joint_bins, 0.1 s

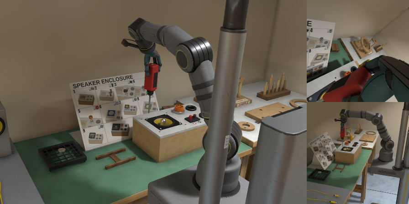R joints -33 20 -38 76 -23 76 74, 524 -57 347, -1 0 -100, 31 -95 -1, 36, tips 13 12 104, 19 61 105, 5 61 105. Torso joints 577. Base. Camera -491 657 729, 75 -54 -38, -57 -82 5

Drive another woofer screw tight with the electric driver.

129 132 129 126 129 128 130 67 128 128 128 128 128 128 128 128 128 128 128 128 128
